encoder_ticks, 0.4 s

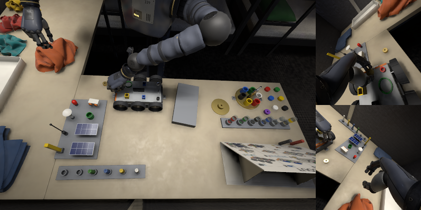R joints 97 77 -79 119 89 -69 19, 482 -290 243, 0 0 -100, 91 42 0, 25, tips 15 27 124, 24 67 125, 6 67 125, -10 40 66, -21 39 59. L joints 115 27 -134 115 66 -22 48, 475 31 78, 0 1 -100, -56 83 0, 19, tips 15 -30 124, 24 -64 125, 6 -64 125, -10 -43 56, -22 -42 51. Torso joints 701. Base. Camera 806 360 744, -44 -14 -89, -41 91 6
3151,2921,1148,3401,3056,1257,2270,25,15,27,124,24,67,125,6,67,125,-10,40,66,-21,39,59,3358,2358,529,3356,2797,1800,2597,19,15,-30,124,24,-64,125,6,-64,125,-10,-43,56,-22,-42,51,701,0,0,2048

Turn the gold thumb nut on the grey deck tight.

3150,2920,1148,3401,3056,1258,2270,25,15,27,124,24,67,125,6,67,125,-10,40,66,-21,39,59,3258,2405,660,3392,2675,1598,2773,27,15,-26,124,24,-68,125,6,-69,125,-10,-43,56,-22,-42,50,701,0,0,2048
